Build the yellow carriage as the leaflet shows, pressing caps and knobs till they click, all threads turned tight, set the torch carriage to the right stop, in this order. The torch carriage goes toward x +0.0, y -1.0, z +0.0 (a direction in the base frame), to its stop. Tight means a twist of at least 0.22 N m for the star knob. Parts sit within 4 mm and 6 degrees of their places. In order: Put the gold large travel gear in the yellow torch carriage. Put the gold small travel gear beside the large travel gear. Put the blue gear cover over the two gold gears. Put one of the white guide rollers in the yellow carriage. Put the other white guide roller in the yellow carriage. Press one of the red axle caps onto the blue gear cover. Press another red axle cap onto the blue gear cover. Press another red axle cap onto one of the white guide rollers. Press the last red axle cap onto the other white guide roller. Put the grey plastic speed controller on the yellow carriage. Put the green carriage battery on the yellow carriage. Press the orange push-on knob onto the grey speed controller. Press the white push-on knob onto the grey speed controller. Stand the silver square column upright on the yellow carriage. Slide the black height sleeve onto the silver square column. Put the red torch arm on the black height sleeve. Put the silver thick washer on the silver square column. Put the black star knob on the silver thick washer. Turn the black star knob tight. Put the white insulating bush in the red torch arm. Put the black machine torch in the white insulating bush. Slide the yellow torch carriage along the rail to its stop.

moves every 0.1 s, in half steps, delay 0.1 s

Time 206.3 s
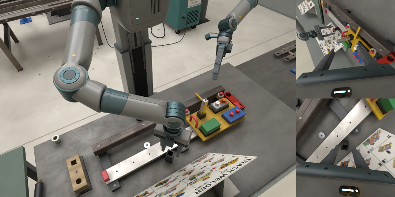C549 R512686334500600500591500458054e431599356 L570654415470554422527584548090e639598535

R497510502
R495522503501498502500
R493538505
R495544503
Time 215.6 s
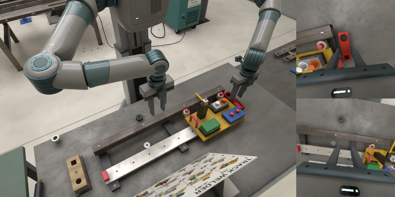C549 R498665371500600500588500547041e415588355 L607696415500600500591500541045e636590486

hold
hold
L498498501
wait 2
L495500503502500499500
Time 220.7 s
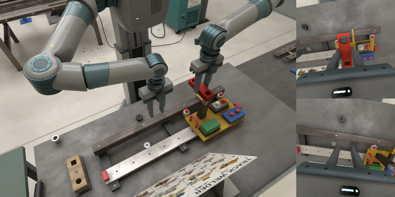C549 R498666371500600500589500547041e415588355 L549655394500600501588499547040e614571446

hold
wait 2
L503496505
hold
hold
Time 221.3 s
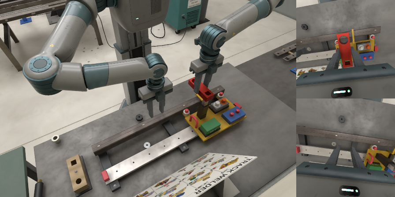C549 R498666371500600500589500547041e415588355 L549655394500600501588499547040e614571446

hold
hold
L500500503498498501500
L498502504
L498504504
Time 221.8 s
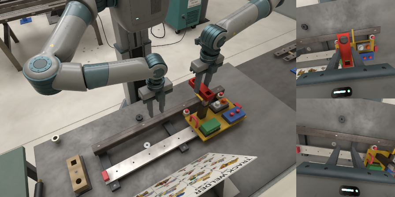C549 R497666371500600500589500547041e415588355 L549655394500600501588499547040e614571446

L498504504
L498506504
L500508503
L500512503
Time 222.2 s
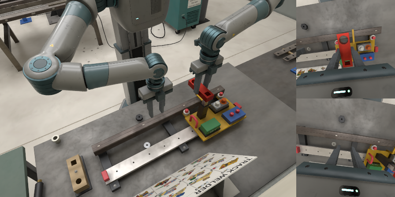C549 R498666371500600500589500547041e415588355 L549656394500600501588500547040e614572446

L500514503
L500516503
L500514503
L500514503e499504498
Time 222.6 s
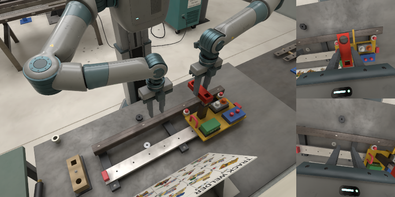C549 R498666371500600500589500547041e415588355 L549660394500600501588500547040e614575446

L500514503
L501520502
L501526502
L500528503
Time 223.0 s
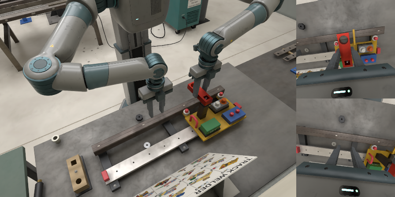C549 R497666371500600500589500547041e415588355 L549663394500600501588500547040e614575446

L501522504
L501514504
L501508502
hold
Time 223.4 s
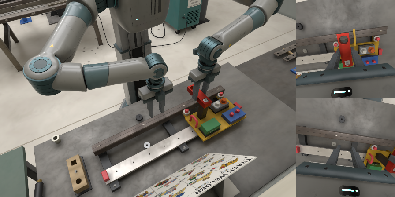C549 R498666371500600500589500547041e415588355 L549667394500600501588500547040e613578446

L500500503
hold
hold
L500502503501500502510
hold
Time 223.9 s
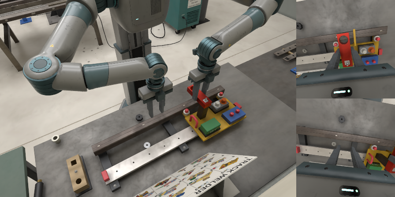C549 R498666371500600500589500547041e415588355 L549667394500600500588500547040e613579446

hold
hold
R497504500500500500512 L501490504
R494516492 L501474504
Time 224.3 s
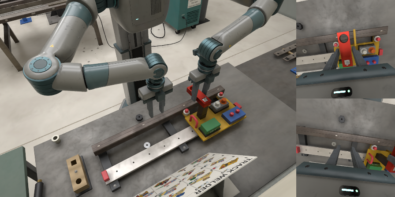C549 R498666371500600500589500547041e415588355 L549668394500600501588500547050e613579446

R487532482 L503454508
R479550471 L507432513
R472566464 L517434534
R466580456 L535454566
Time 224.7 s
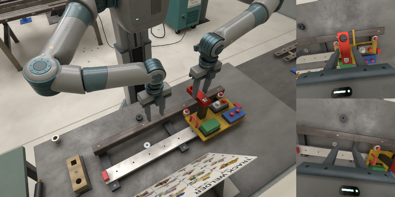C549 R496671368500600501588500547053e413590356 L549661395500600501588500547050e614575447

R462588451 L549478593e561480572
R463592448 L558492609500500500500
R465590451 L560498612
R468584459 L561500613
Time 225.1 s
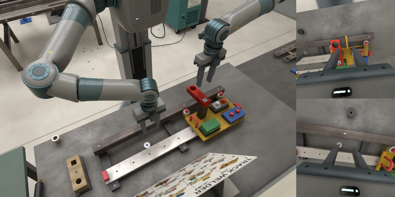C549 R489688358500600501588500547053e407597359 L557656410500600500588500547050e626571462

R475572469 L560502612
R486558483 L559502613
R494540492 L552514603e546506602
L544534586e533516584
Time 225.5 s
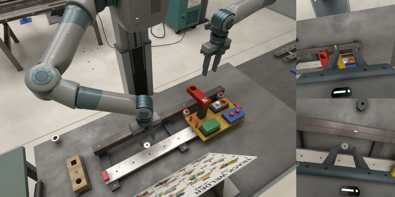C549 R485699353500600501589500546053e406601360 L566656427500600500588500547050e634571476

R500506500 L531548561
L518552536
L507542517
hold
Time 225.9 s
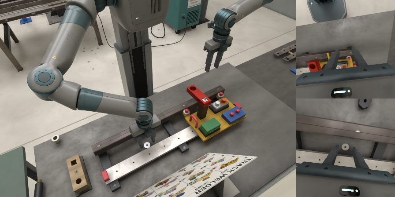C549 R485702353500600500589500547053e406603361 L573664439500600500588500547050e639576488

hold
L500500503
hold
hold
